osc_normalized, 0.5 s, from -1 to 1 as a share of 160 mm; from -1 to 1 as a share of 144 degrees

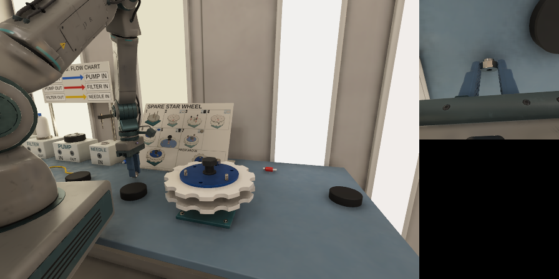R 447 -90 896, -1 -4 -100, -97 22 0, 24. Base. Camera -269 -328 1172, 97 -5 -23, -6 -100 -2

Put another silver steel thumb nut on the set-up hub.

[-0.002, -0.018, -0.007, 0.138, -0.033, -0.001, 0.63, 0.000, 0.000, 0.000]
